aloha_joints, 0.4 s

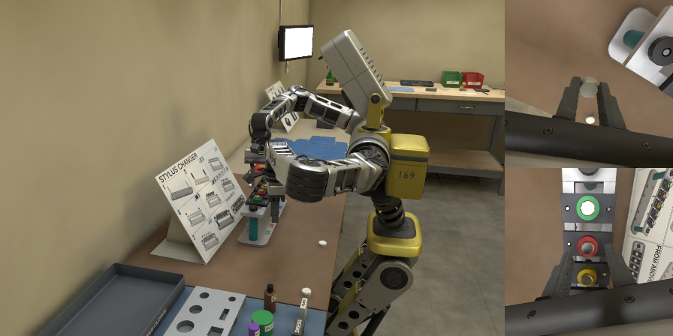R joints 109 8 -100 91 113 -74 -25, 390 71 165, -4 16 -99, 97 25 0, 41. L joints 116 65 -110 136 -80 85 86, 305 227 130, 0 1 -100, 30 -95 -1, 24. Torso joints 401. Base. Camera 63 1332 707, 26 -90 -35, -96 -27 0
[2.026, 1.140, -1.925, 2.371, -1.400, 1.489, 1.495, 0.22, 1.907, 0.134, -1.744, 1.587, 1.976, -1.293, -0.431, 0.38, 0.401, 0.000, 0.000, 0.000]

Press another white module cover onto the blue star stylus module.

[2.015, 0.766, -1.817, 2.166, -1.271, 1.454, 1.514, 0.00, 1.930, 0.351, -1.794, 1.652, 1.965, -1.354, -0.587, 0.38, 0.403, 0.000, 0.000, 0.000]
